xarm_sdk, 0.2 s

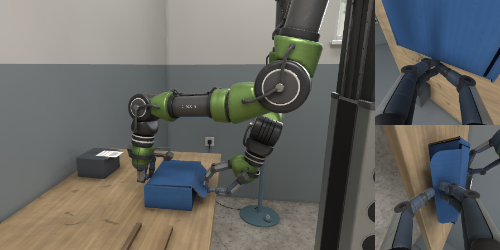R 302 20 41, 85 0 -52, 52 0 85, 7, tips 0 -14 146, 12 11 146, -12 11 146. L 496 29 66, 12 -57 -81, 8 82 -57, 0, tips 0 5 144, 12 -3 146, -12 -4 146. Base. Camera 248 768 396, 16 -96 -22, -99 -16 0
right.set_servo_cartesian([302.2, 20.2, 40.6, 121.4, 0.1, 90.0])
right.set_gripper_position(50)
right.move_thumb(0.0, -13.7, 145.7)
right.move_index(11.5, 10.6, 145.7)
right.move_middle(-11.5, 10.9, 145.8)
left.set_servo_cartesian([495.9, 29.3, 65.8, -144.9, 8.0, -179.9])
left.set_gripper_position(0)
left.move_thumb(0.0, 4.5, 144.5)
left.move_index(11.5, -3.5, 146.2)
left.move_middle(-11.5, -3.8, 145.9)
base.move(0.0, 0.0, 0.0)

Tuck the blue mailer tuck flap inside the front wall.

right.set_servo_cartesian([308.2, 19.9, 51.3, 120.9, 0.3, 90.0])
right.set_gripper_position(53)
right.move_thumb(0.0, -13.3, 145.6)
right.move_index(11.5, 11.5, 146.9)
right.move_middle(-11.5, 12.0, 147.0)
left.set_servo_cartesian([494.3, 29.0, 65.1, -145.0, 7.9, -179.9])
left.set_gripper_position(2)
left.move_thumb(0.0, 4.3, 144.0)
left.move_index(11.5, -2.1, 146.2)
left.move_middle(-11.5, -3.0, 145.6)
